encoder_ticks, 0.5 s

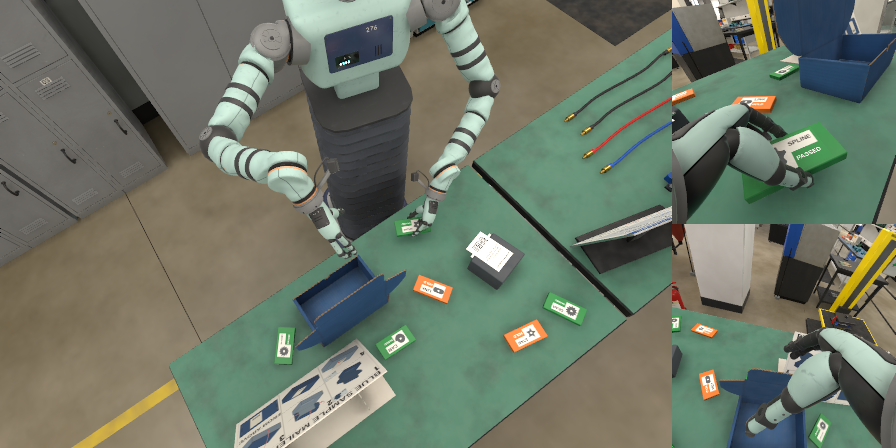R joints 67 55 -37 86 103 -93 81, 572 -201 454, -8 43 -90, 99 -8 -13, 81, tips 13 -10 103, 18 89 104, 3 90 105. L joints 27 29 -56 84 41 -32 65, 438 31 53, -9 -57 -82, -99 16 0, 32, tips 14 -9 107, 14 -70 108, 5 -38 53. Torso joints 453. Base. Camera 975 -253 1320, -44 4 -90, 29 95 -11
2810,2679,1632,3028,3216,989,2966,81,13,-10,103,18,89,104,3,90,105,2353,2380,1412,3000,2519,1682,2792,32,14,-9,107,14,-70,108,5,-38,53,453,0,0,2048

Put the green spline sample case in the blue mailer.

2812,2677,1632,3025,3217,988,2966,81,13,-10,103,18,89,104,3,90,105,2280,2328,1451,3169,2417,1490,2927,17,15,-31,104,15,-47,105,5,-37,54,451,0,0,2048
